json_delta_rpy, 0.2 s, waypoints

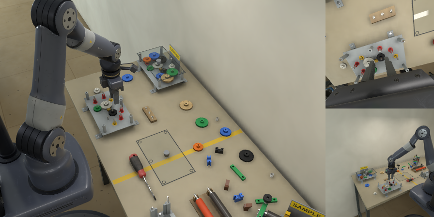R 365 244 932, -1 0 -100, 1 -100 0, 30. Base. Camera 78 -800 1907, 31 65 -70, 90 -44 -1

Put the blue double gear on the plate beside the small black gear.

{"arm": {"position": {"x": 82.5, "y": -61.9, "z": 8.2}, "rotation": {"roll": -0.3, "pitch": -0.5, "yaw": 0.0}}, "base": {"forward": 0.0, "left": -0.4, "turn_left": 0.0}}
